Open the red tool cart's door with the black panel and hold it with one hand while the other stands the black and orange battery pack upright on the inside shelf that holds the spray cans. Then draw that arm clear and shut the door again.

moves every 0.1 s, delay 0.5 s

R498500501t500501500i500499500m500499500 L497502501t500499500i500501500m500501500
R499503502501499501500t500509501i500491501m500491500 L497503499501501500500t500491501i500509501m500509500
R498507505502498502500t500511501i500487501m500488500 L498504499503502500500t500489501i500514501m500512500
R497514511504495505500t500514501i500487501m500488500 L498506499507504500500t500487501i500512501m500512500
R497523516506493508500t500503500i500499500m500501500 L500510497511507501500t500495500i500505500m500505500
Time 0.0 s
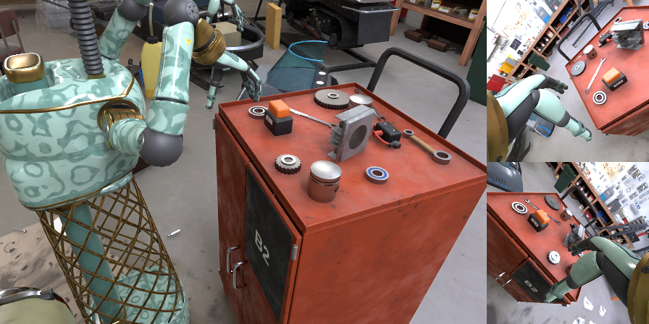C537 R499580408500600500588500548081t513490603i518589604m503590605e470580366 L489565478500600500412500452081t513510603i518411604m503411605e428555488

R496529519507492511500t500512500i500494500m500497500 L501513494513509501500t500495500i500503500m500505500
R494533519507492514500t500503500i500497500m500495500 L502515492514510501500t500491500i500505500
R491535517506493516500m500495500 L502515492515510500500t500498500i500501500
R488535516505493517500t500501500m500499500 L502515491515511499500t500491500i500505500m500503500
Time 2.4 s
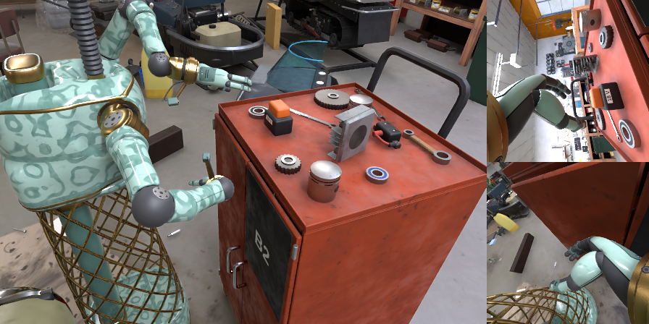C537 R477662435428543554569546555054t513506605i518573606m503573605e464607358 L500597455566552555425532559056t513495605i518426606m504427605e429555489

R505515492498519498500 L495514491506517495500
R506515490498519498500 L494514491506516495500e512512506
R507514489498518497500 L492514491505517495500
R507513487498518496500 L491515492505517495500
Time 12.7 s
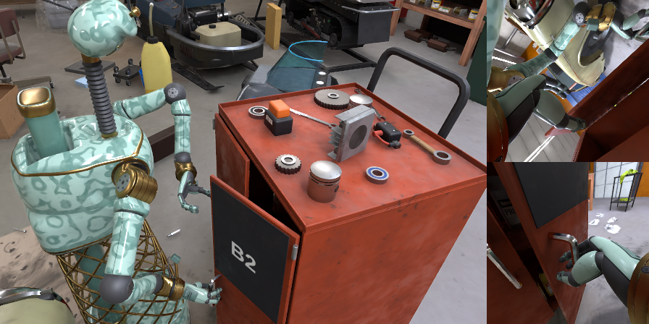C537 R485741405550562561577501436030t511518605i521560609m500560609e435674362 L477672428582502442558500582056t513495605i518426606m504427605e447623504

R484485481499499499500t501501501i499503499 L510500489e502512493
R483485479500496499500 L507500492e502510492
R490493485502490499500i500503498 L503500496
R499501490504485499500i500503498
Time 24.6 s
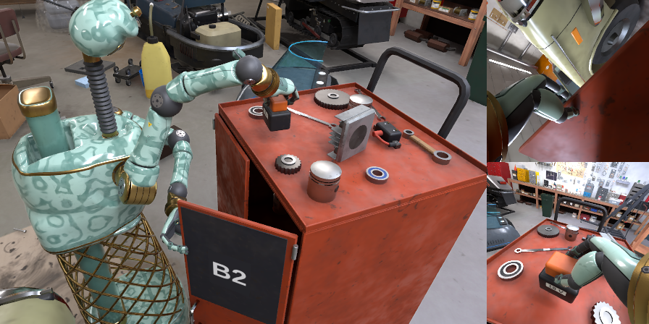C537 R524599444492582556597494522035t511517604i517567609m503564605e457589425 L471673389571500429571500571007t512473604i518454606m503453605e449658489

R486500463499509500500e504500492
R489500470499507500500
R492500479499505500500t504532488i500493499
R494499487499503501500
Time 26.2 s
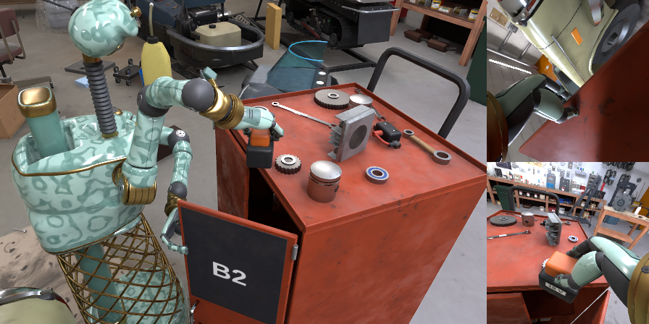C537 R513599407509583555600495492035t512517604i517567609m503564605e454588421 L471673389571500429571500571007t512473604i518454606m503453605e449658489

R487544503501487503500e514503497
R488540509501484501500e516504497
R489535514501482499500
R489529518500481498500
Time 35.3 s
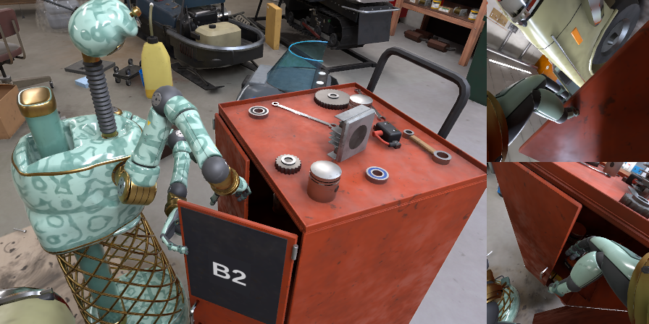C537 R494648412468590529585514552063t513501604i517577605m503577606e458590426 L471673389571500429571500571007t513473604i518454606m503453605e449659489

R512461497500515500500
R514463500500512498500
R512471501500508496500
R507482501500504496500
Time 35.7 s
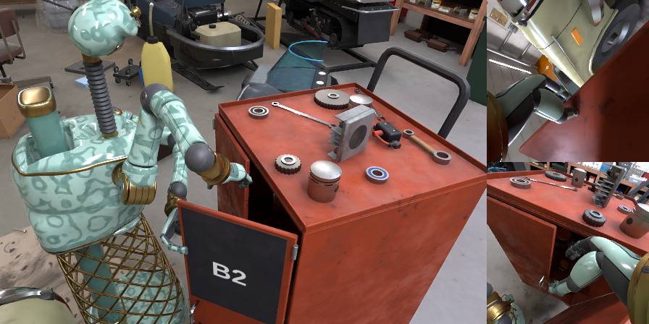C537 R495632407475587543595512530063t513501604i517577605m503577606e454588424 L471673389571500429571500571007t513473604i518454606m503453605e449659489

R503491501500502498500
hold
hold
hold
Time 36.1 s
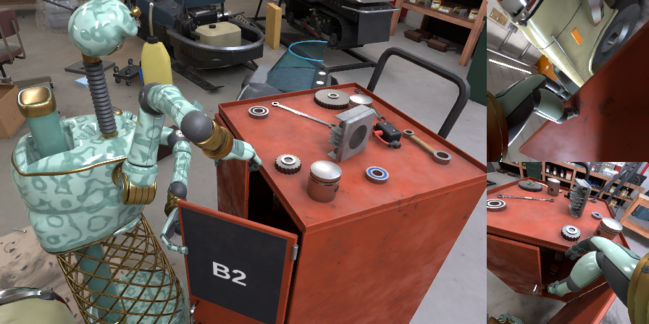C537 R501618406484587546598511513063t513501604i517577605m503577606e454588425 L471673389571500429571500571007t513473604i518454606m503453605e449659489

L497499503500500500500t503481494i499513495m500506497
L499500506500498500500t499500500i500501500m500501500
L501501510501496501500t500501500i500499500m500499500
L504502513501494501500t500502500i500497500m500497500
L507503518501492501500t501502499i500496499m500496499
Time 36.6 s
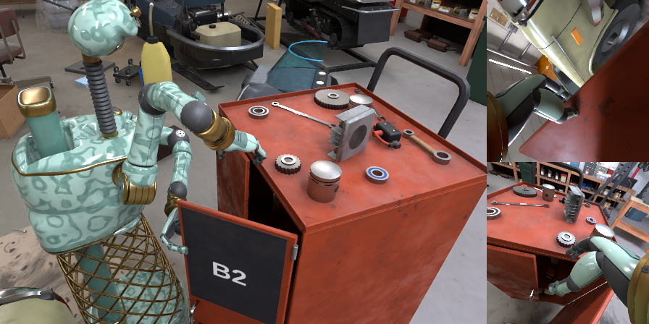C537 R503615407487588546599509510063t513501604i517577605m503577606e454588424 L471673389571500429571500571007t513473604i518454606m503453605e449659489

L509503522501489502500t501506500i500489500m500492500
L510503525502486503500t501513500i500482499m500485500
L511504527502484503500t500520500i500477499m500478500
L510504527502483503500t500524500i500475499m500474500
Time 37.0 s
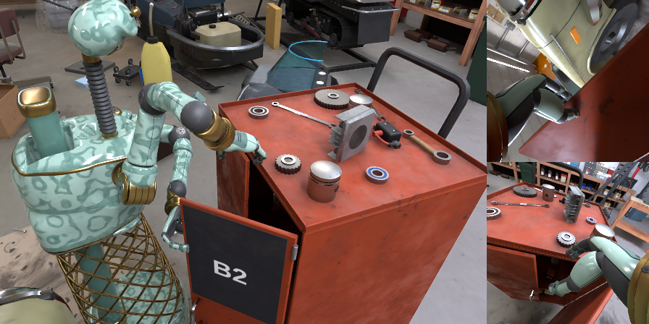C537 R503615407487588546599509511063t513501604i517577605m503577606e454588424 L472673392573501432568501573010t512476605i518453606m503453605e450655491

L509504526502483503500t500520499i500480500m500478500e500495505
L509505524502482503500t500512499
L509504522501482503500i500495500
L510504521501482504500m501498500
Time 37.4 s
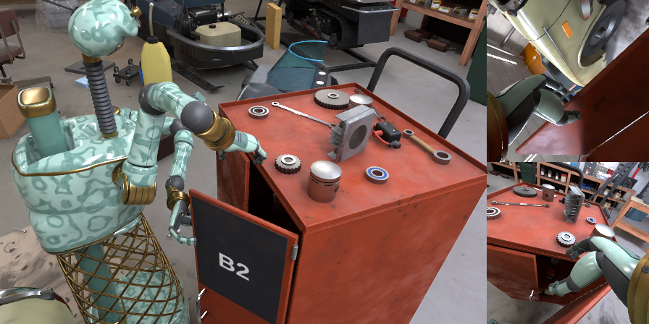C537 R503615407487588546599509511063t513501604i517577605m503577606e454588424 L477675403585506447553501585032t513484605i518439606m503440605e451647496

L511505520501482504500m501499500
L511504518501482504500
L511504517500483504500
L511504515500483503500e500508494
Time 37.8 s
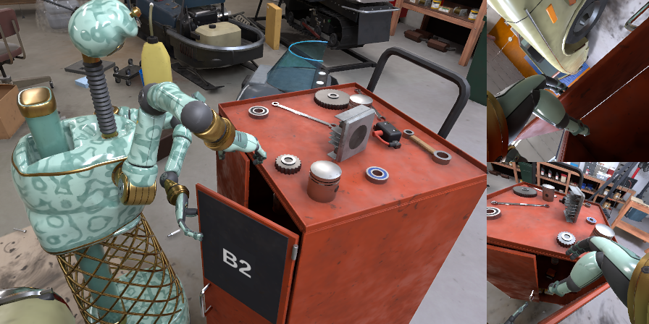C537 R503615407487588546599509511063t513501604i517577605m503577606e454589424 L482677414595511472529500596079t513506604i518415605m503415605e451644498

L512504514500482503500m500501500
L512504512500483504500
L512504510499485504500
L511503508499487502500
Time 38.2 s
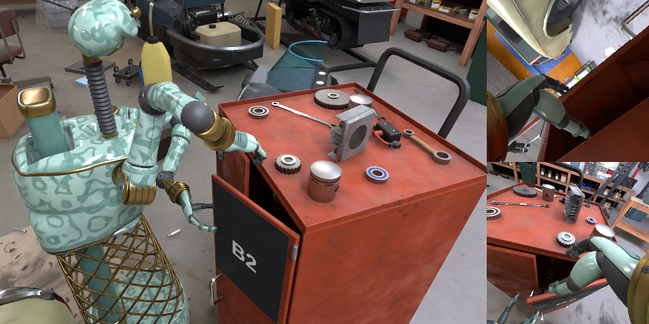C537 R503615407487588546599509511063t513501604i517577605m503577606e454589424 L487679423598517495505500600081t512507604i518414605m504414605e452644497

L509502506499489502500e498513492
L507502504499491502500e498515495
L506502504500493501500e498513496
L505501503500495500500e498511497
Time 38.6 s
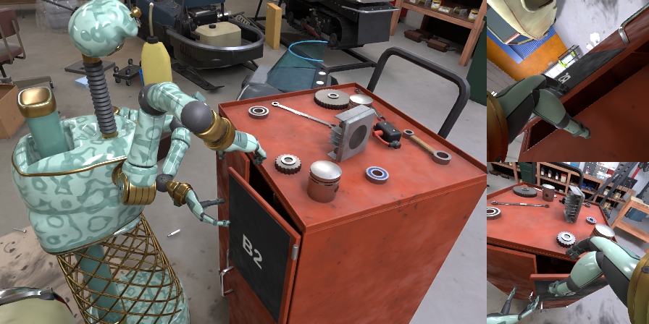C537 R503615407487588546599509511063t513501604i517577605m503577606e454589424 L492681430595523520479500598080t512507604i518414605m504414605e452647494

L505501502499496500500e497512497
L504500502499497501500e498509497
L503501502500497501500e498508497
hold
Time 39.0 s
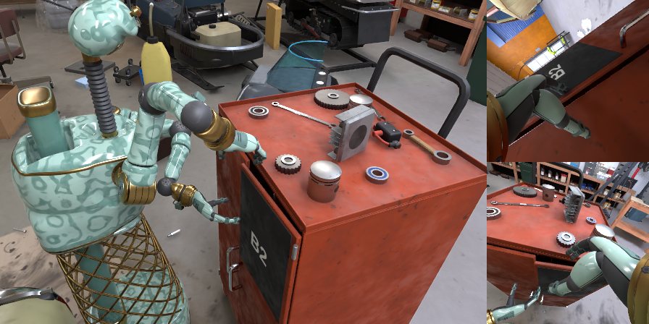C537 R503615407487588546599509511063t513501604i517577605m503577606e454588424 L497682433589527536463500593080t512507604i518414605m504414605e451651491

hold
hold
L496500502500502500500
L490500503500505500500
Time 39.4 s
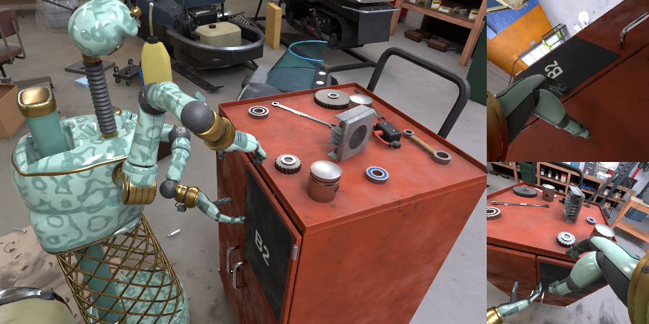C537 R503615407487588546599509511063t513501604i517577605m503577606e454589424 L499683434586528542456500590080t512507604i518414605m504414605e450656490

L482500503500510500500
L476500503500513499500
L474499503500514499500
L475499503500514500500
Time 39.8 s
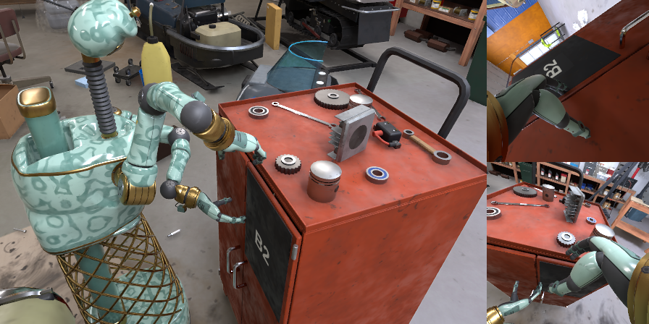C537 R503615407487588546599509511063t513501604i517577605m503577606e454589424 L499683434586528543456500590080t512507604i518414605m504415605e450657491

L481500503500511500500e500491512
L487501502500507500500e501490506
L493501501
L497500501
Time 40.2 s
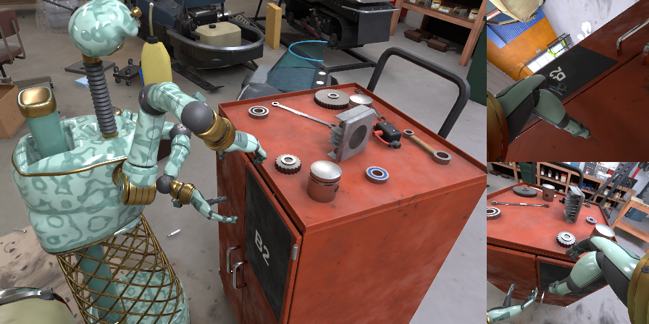C537 R503615407487588546599509511063t513501604i517577605m503577606e454589424 L493683435591528531468500595080t512507604i518414605m504415605e450656497

hold
L499500501500500500500
hold
L499500500
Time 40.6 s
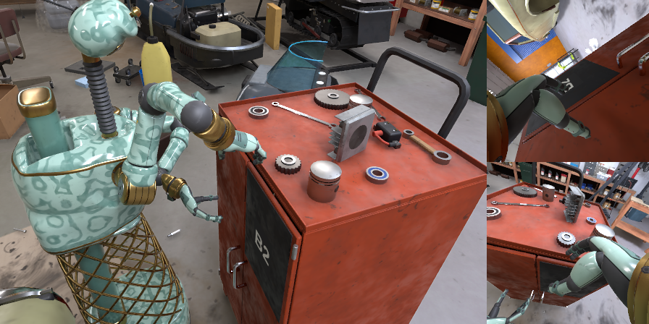C537 R503615407487588546599509511063t513501604i517577605m503577606e454588424 L485683435595528515485500599080t512507604i518414605m504415605e450652503

hold
hold
hold
hold
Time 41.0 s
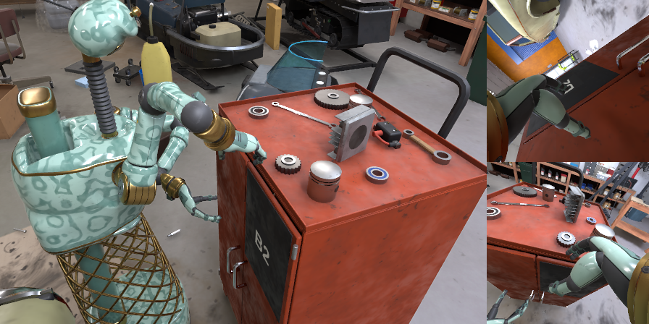C537 R503615407487588546599509511063t513501604i517577605m503577606e454588424 L485683435595528515485500599080t512507604i518414605m504415605e450651503

hold
hold
hold
hold
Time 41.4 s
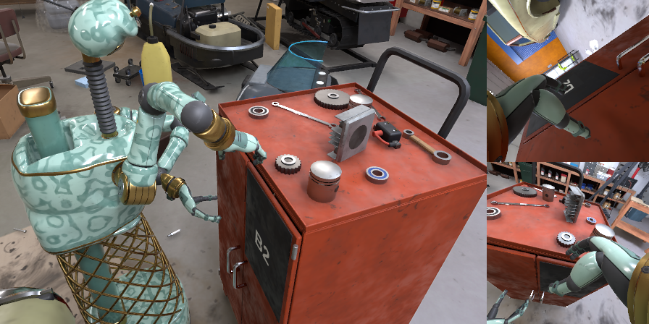C537 R503615407487588546599509511063t513501604i517577605m503577606e454588424 L485683435595528515485500599080t512507604i518414605m504415605e450651503

done
